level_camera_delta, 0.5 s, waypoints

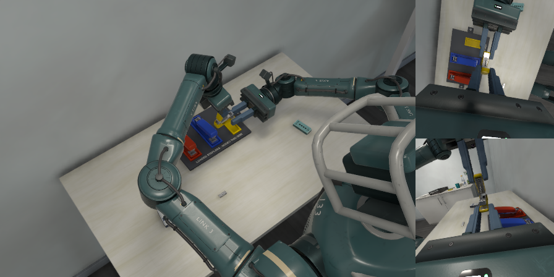R 59 997 787, -81 1 -58, -58 -1 81, 18. L 26 931 763, 24 95 18, 59 0 -81, 18. Base. Camera 1124, -1 81 58, 100 1 0

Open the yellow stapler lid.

R500499501499500500495 L482502486509501486499 B500500500
